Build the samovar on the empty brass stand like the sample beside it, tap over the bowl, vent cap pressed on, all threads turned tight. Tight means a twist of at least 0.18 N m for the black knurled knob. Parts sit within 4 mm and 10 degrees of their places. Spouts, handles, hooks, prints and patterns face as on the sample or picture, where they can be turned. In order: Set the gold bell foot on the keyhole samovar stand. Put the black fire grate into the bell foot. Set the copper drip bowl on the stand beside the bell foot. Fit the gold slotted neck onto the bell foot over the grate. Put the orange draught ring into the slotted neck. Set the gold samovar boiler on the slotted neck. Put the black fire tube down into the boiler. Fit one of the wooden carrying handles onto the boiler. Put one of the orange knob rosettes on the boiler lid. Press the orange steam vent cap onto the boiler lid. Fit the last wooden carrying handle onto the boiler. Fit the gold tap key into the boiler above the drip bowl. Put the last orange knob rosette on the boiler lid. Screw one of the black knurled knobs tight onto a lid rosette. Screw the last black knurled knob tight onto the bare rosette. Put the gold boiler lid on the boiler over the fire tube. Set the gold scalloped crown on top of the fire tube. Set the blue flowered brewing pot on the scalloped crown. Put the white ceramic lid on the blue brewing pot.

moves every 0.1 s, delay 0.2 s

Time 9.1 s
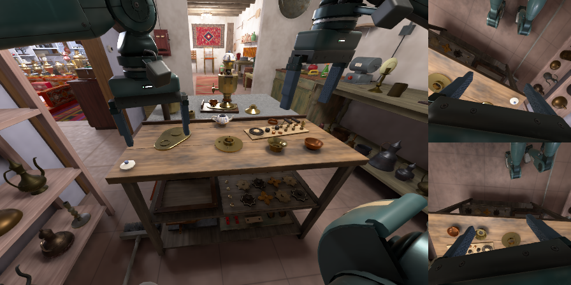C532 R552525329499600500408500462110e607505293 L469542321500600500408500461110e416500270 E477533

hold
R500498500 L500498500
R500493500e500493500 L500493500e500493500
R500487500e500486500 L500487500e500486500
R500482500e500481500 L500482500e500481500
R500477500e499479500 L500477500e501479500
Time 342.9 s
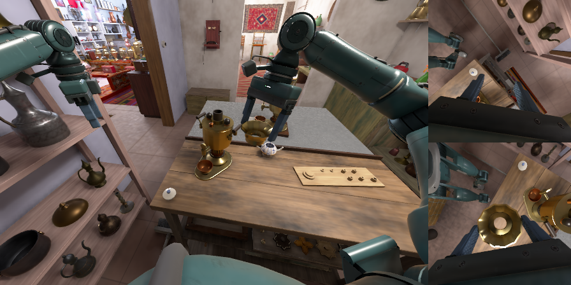C537 R530553332479597486445500584089e602532309 L406557353499600499451500587064e398521281 E486538

B532513526
B519508516
B507503506
hold
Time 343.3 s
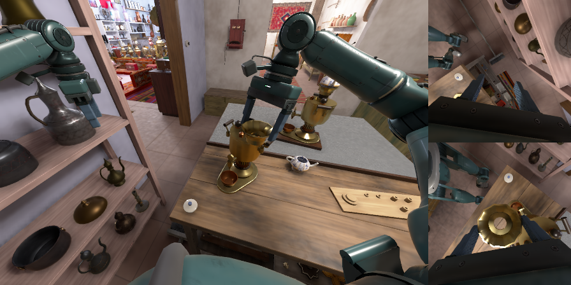C538 R530553332479597486445500584089e602532308 L406557353499600499451500587064e398521281 E486538

hold
hold
hold
hold
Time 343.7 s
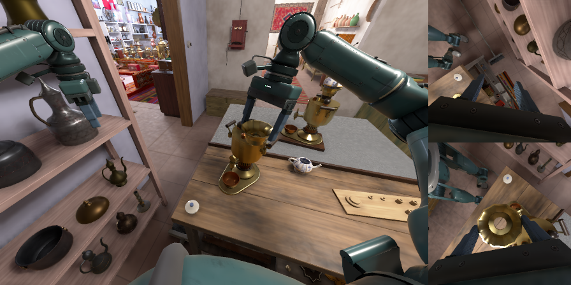C537 R530553333478597487445499584089e601532309 L406557353499600499451500587064e397521281 E486538

hold
R503499503 L504503498499503501471
R507499508 L509508495499508502500
R515499516 L516516491498514504500
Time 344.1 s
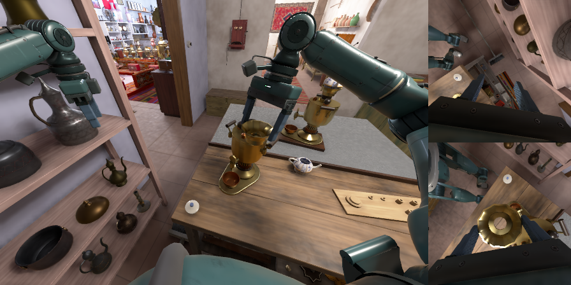C537 R530553333479597487445499584089e602532309 L406557353498600499453500588063e397521281 E486538

R521499523500501500500 L522522487498520507500
R526498530e503496497 L528528484498525509500
R530498534e503490496 L532530483498528510500
R528497531e500494499 L533531483499529510500
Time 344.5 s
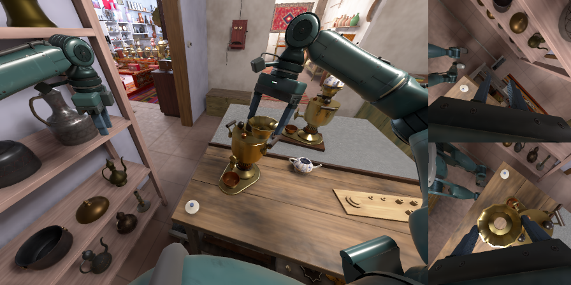C537 R539552343478597486446500584089e603532308 L416567347488599498480499598035e394524280 E486538

R524498525501501500500e500495499 L534532483500530510500
R516499518e499493500 L534532484501530509500
R509498511e498494501 L535532484502530509500
R503499505e499496500 L535530485504529509500
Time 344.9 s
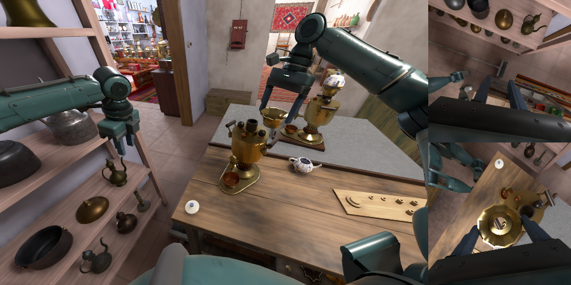C537 R549551354478597487446499584089e603529307 L430581340473596507526500597035e394528281 E486538

R501500501 L536531485505529509500
L536531485506530508500
L536531485507530507500e512507509
L537531486507530506500e513510510
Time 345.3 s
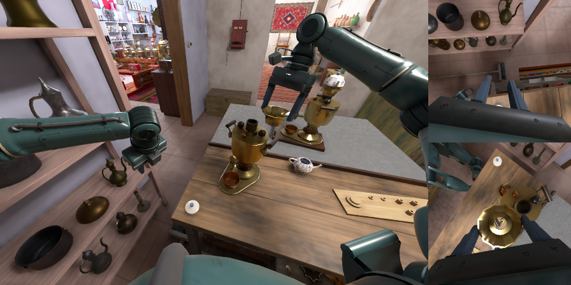C537 R550551355478597487446499584089e603528307 L446595334468590528566500575035e398532284 E486538

L538530486508529506500e514513511
L539531485509529505500e518515512
L539530486509529503500
L535527487509527502500
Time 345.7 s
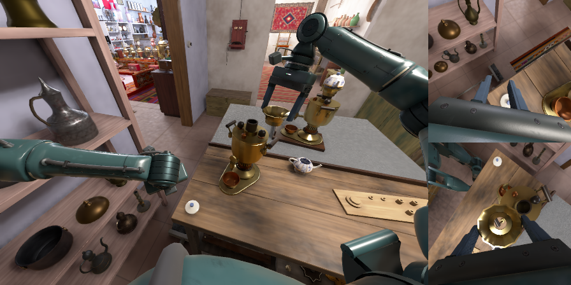C537 R550552355478597487446499584089e603528307 L463609327478583552592501538035e405538289 E486538

L530523488508523501500
L522516492505516500500
L513509495503509500500
L506504498502504499500
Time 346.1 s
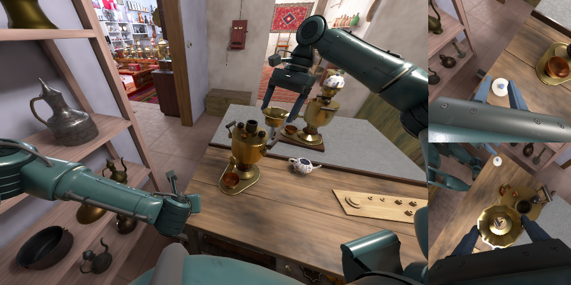C537 R550552355478597487446499584089e603528307 L476620322497576565600500505035e411545292 E486538

hold
L499500500500500500500
L500500500
hold
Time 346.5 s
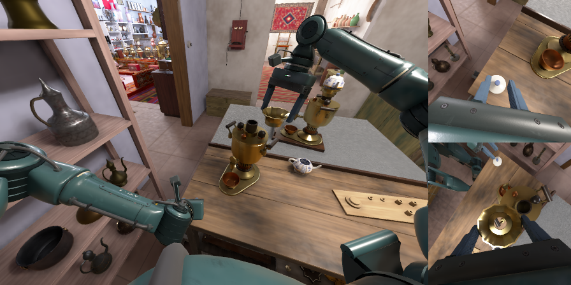C537 R550552355478597487446499584089e603528307 L478621321500575567600500501035e411546292 E486538

R497500503
R493500506
R486501511
R481502516500499499500
R476504520
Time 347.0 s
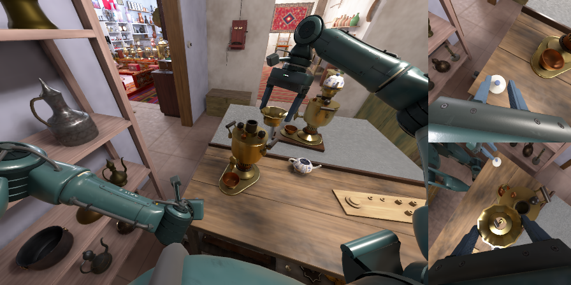C537 R548552357478597487446499584089e600528310 L478621321500575567600500501035e412546292 E486538

R475506521
R481509516
R489510510500500500500
R495510505
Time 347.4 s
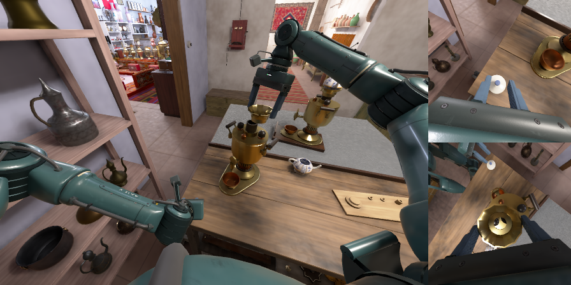C537 R538554366479597486445500584089e589528316 L478621321500575567600500501035e412546292 E486538

R498510501
R500508500
R501507500
R501506500
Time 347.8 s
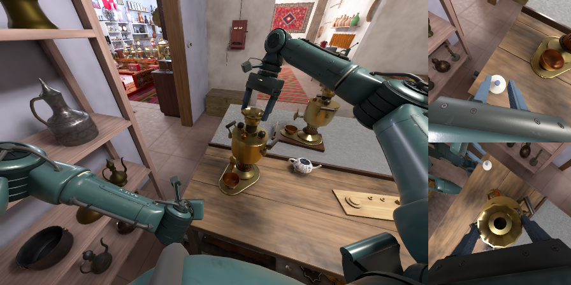C537 R536559368479597486445500584089e588529317 L478621321500575567600500501035e412546292 E486538

R500505500
hold
hold
hold
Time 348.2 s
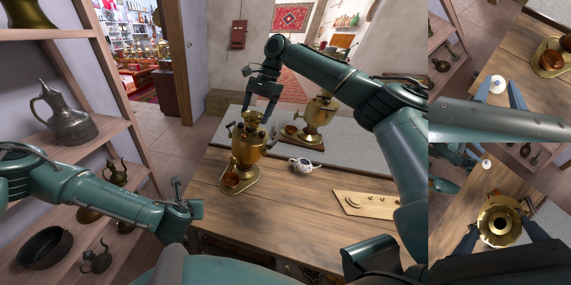C537 R536561368478597486445500584089e588530317 L478621322500575567600500501035e412546292 E486538

R500502500500500499510
R500502500500500499508
hold
hold
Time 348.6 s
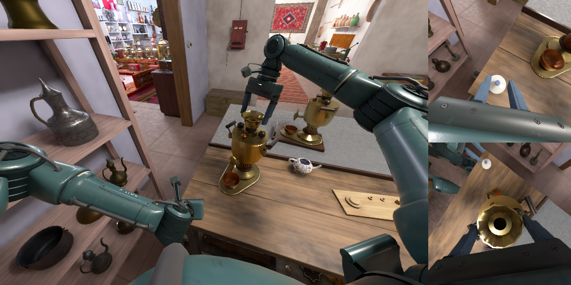C537 R536561368479597487445500584097e588530317 L478621321500575567600500501035e412546292 E486538

R500497500
R500492500
R501487503500498500500
R504485507500494500500
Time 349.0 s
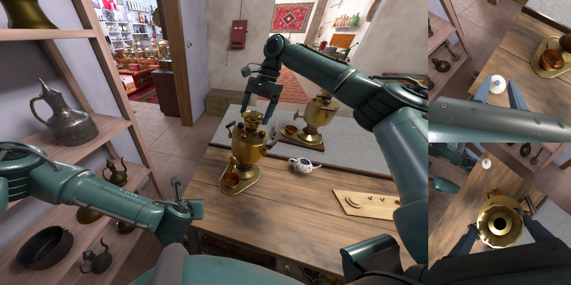C537 R536560368479597487445500584097e588530317 L478621321500575567600500501035e412546292 E486538

R510490516501487499500
R519498526502478498500
R527508529502472498500
R532515525503470498500
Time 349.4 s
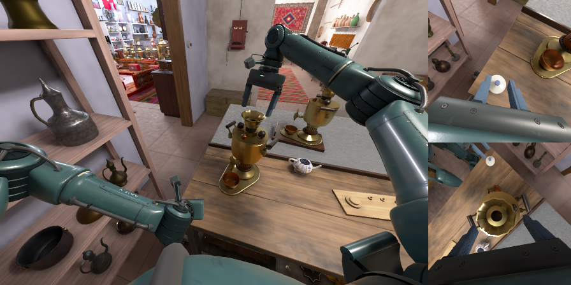C537 R541556375483597484430500571097e580526320 L478621322499575567600500501035e412546292 E486538

R536520521504469498460
R537524517504469498460
R537528514504469498460
R537529511504469499500
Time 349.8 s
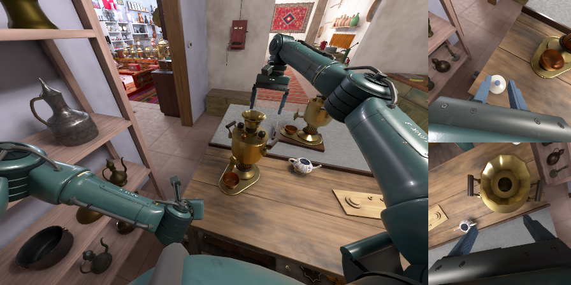C537 R555564385493598484405499532097e573528322 L478621322500575567600500501035e412546292 E486538

R536530507504470500500
R535530504504470500500
R533531501504469500460
R532532499504469501460e530512490
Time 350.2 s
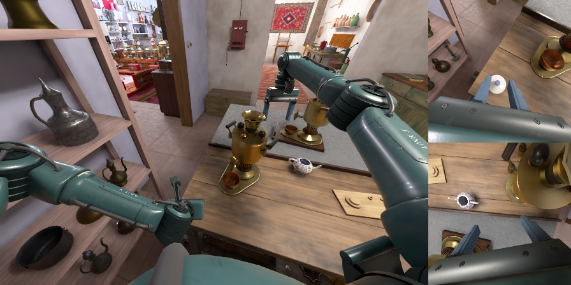C537 R571577388501599489401499486080e580534321 L478621321500575567600500501035e412546292 E486538

R530533496503469502462
R529533493503470502500
R526533489503470502500
R524533485503470503500
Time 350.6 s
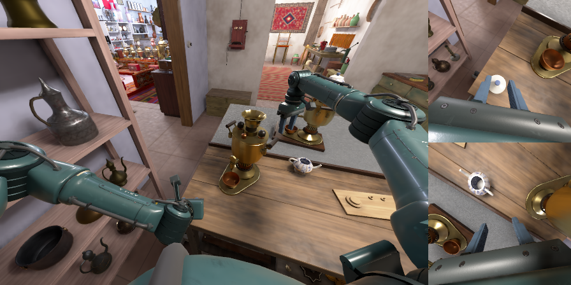C537 R585591386503600495418500443044e593539315 L478620321500575567600500501035e411546292 E486538

R519531482502471503500
R514527480502475503500
R508520482501481502500
R504512487500487501500
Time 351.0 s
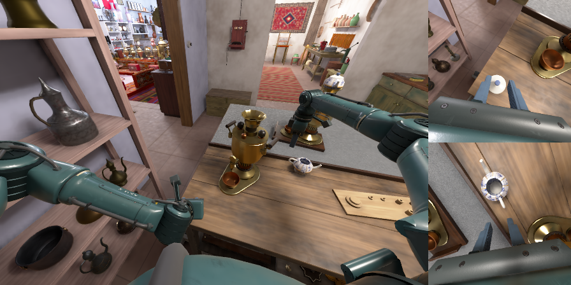C537 R593605379500600500449500414033e606545305 L478620321500575567600500501035e411546292 E486538

R501506493500493501500
hold
hold
hold
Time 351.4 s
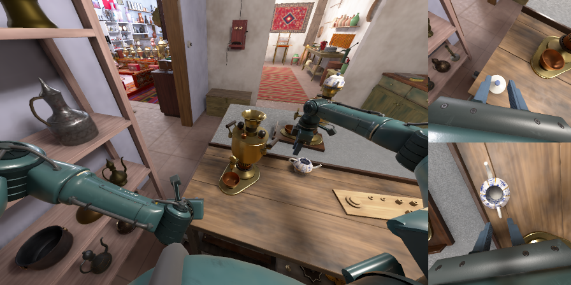C537 R594609375499600501461500408033e610546302 L478620322500575567600500501035e411546292 E486538

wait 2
R500506500
R499513500e499500500
R499520500
R500523500
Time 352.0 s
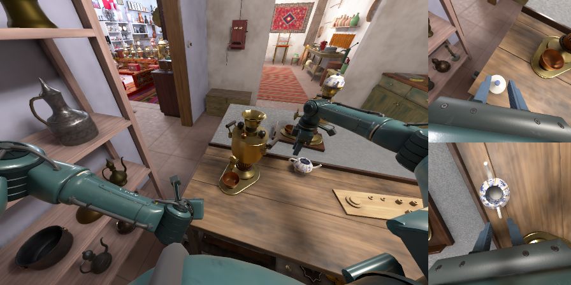C537 R594610375499600501461500408033e609546302 L478620322500575567600500501035e412546292 E486538

R500525499500499500500
R500524500
R500520501
R500514500
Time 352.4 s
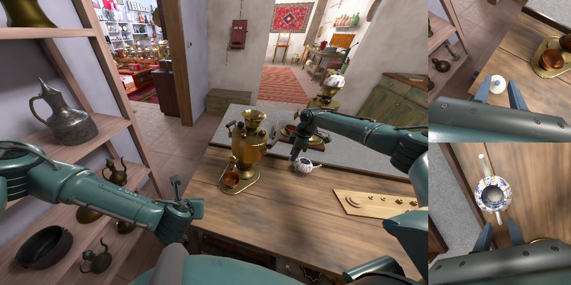C537 R594620375499600501461500408033e608550303 L478620321500575567600500501035e411546292 E486538

R500507500
hold
hold
R500500500500500500467
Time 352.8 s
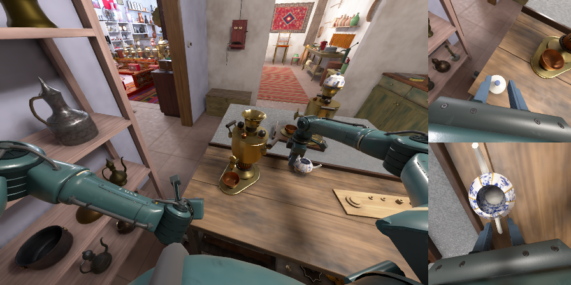C537 R594626375499600501461500408033e607552304 L478620322500575567600500501035e411546292 E486538

hold
hold
hold
hold
hold
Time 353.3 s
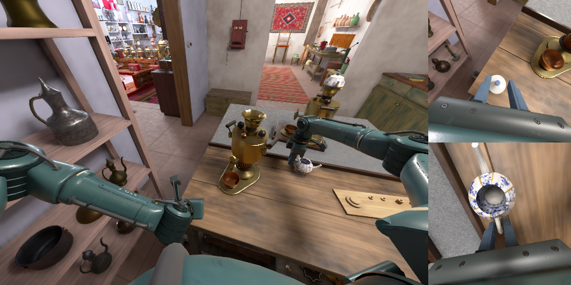C537 R594626375499600501461500408009e607552304 L478620322500575567600500501035e411546292 E486538

hold
hold
R500496500 L500504503
R500490500 L500510506
R500484500 L500518507
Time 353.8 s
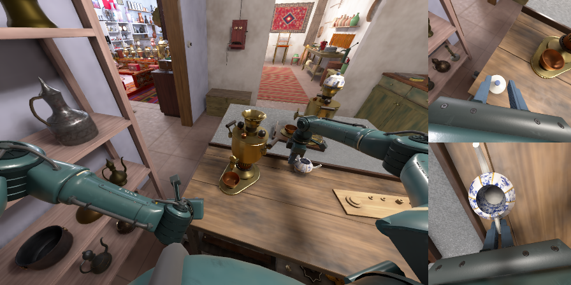C537 R594626375499600501461500408007e607551304 L478620322500575567600500501035e412546292 E486538

R500479500 L500524506
R500474500 L500521503
R500469500 L500515500
R500462499 L500507500
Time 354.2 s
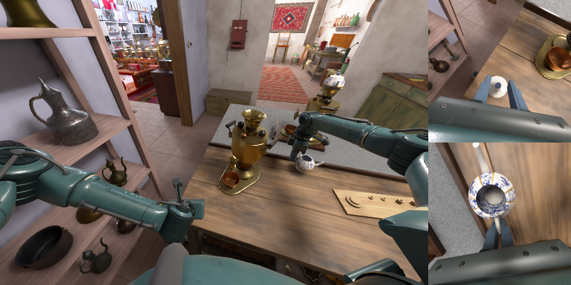C537 R594618375498600501461500408007e609548302 L478629324499575566600500501035e413552292 E486538

R500458499e504483498 L500502500500500500464
R500462500
R500468500
R500478500
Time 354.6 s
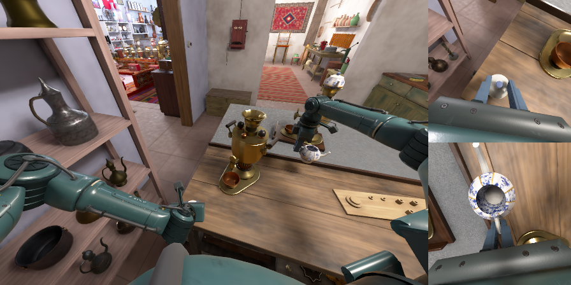C537 R594601375499600501461500408007e610542301 L478631325499575567600500501025e413553292 E486538

R500487500
R500494500
hold
hold
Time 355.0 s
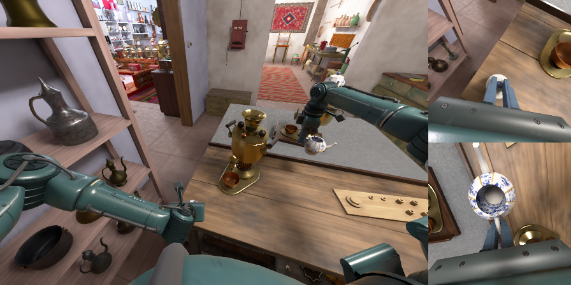C537 R594593375499600501462500408007e610540301 L478631325499575567600500501013e413553292 E486538

R500500500
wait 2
R496495500500501499500 L500494500
R492490500500502499500 L500487500
R485482501500503500500 L500480499e498482502
R479474501500505500500 L500473500e496479501
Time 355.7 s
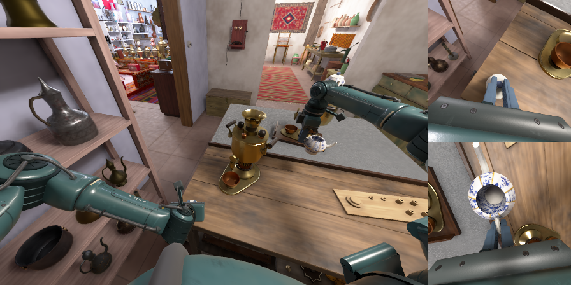C537 R593591375499600501460500408007e610540302 L478629325499575567600500501013e413551292 E486538

R472467501500506500500 L500463500e493475499
R468462501500507500500 L500455500
R467460501500508499500 L500455500
R467461501500508499500 L500460500
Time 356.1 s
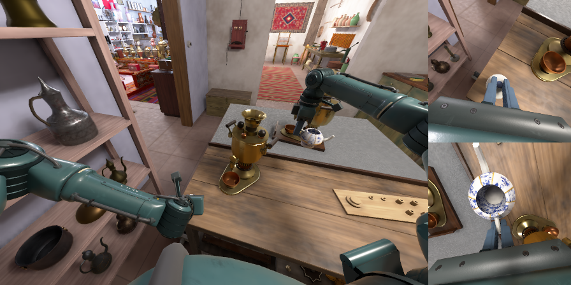C537 R583580375499600501453500412007e606535305 L478615324500575567600500501013e410540292 E486538

R467461502500507500500 L500470500
R467460502500507500500 L500482500
R467460502500508500500e475478512 L500492500
R467462501500508500500e474478511
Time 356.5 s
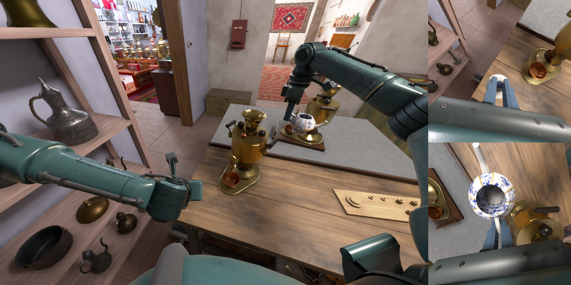C537 R568562376500600501443501418007e597529311 L478600325500575567600500501013e408531290 E486538

R471465501500506500500e475477508
R476471501500505500500e478475504
R484480501500504500500e484479501
R490488500e490487500
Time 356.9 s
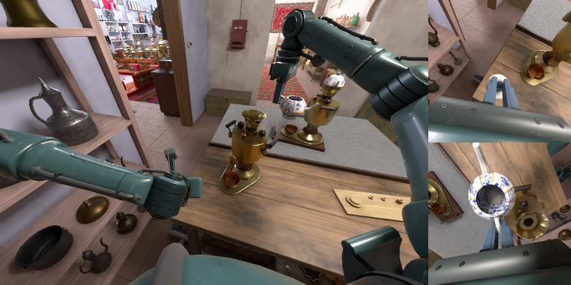C537 R555546376500600501435501424007e587518315 L478598324499575567600500501013e408531290 E486538

R496494500500501500500
hold
R500500500
hold
